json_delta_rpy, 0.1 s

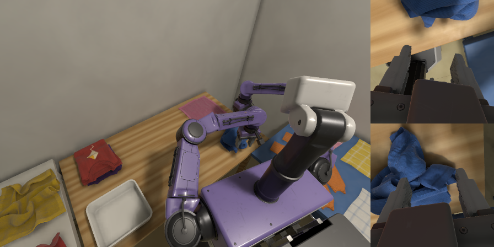R 536 -314 105, 0 -1 -100, 15 -99 1, 65. L 350 -217 107, 0 0 -100, -28 -96 0, 58. Base. Camera -46 290 865, 63 -27 -73, -38 -92 1

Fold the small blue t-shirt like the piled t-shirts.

{"right": {"position": {"x": 7.6, "y": 9.7, "z": -5.2}, "rotation": {"roll": 0.0, "pitch": 0.0, "yaw": 0.8}, "grip": 0.66}, "left": {"position": {"x": 3.5, "y": 1.6, "z": -5.0}, "rotation": {"roll": 0.0, "pitch": 0.0, "yaw": 1.4}, "grip": 0.50}}
